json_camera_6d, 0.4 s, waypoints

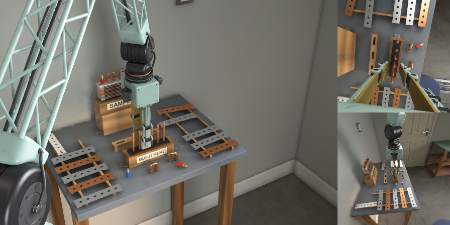R -93 87 1552, 1 84 55, 49 47 -73, 44. Base. Camera 1795, -1 -85 -53
{"arm": {"position": [-0.093, 0.087, 1.552], "rotation": [0.869, -0.276, 0.410, 0.494, 0.475, -0.728], "gripper": 0.044}, "base": [0.000, 0.000, 0.000]}

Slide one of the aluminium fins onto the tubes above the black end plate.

{"arm": {"position": [-0.237, 0.129, 1.498], "rotation": [0.870, -0.274, 0.411, 0.494, 0.465, -0.735], "gripper": 0.044}, "base": [0.000, 0.000, 0.000]}
